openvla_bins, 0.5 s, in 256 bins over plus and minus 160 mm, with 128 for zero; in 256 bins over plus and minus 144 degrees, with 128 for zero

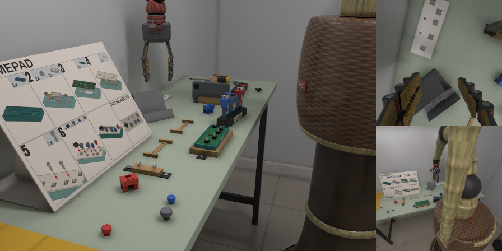R -105 -177 1212, 1 94 34, 100 0 -3, 66. Base. Camera 382, 0 -94 -35

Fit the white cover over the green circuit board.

119 140 207 128 144 134 128 128 128 128
